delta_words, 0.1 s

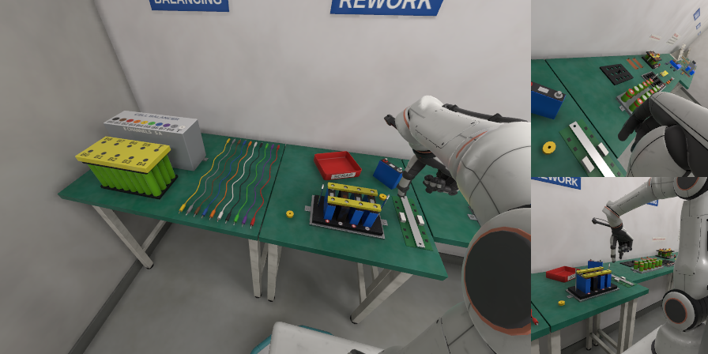R 474 466 454, 2 100 0, 99 -2 14, 47, tips 21 19 176, 21 111 176, 8 62 105, -14 57 94, -30 55 85. Base. Camera 626, 0 67 74, 100 0 0

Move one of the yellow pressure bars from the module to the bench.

R left 41 up 15 near 2 ccw 16 close 14t501510485i502489481m500500500r500500499l500501500
